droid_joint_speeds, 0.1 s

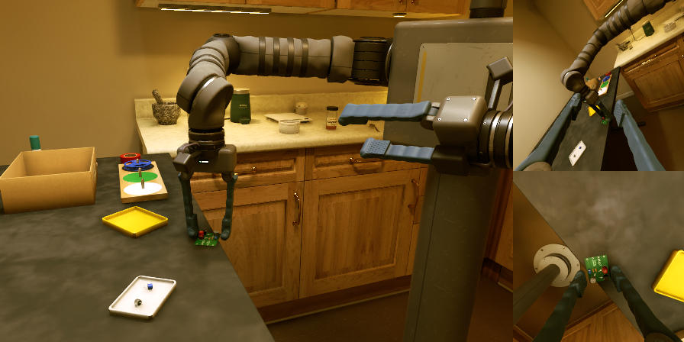R joints 94 48 -104 100 -117 95 -16, 537 -254 18, 0 0 -100, 63 -78 0, 45. L joints 47 47 -46 118 -69 51 -111, 448 0 232, -2 -99 -11, -68 9 -72, 60. Camera 940 292 345, -66 -69 -30, -72 69 1

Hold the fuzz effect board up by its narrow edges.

[0.00, 0.00, 0.00, -0.01, 0.00, -0.01, -0.01, 0.64, 0.00, 0.00, 0.00, 0.00, 0.00, 0.00, 0.00, 0.51]
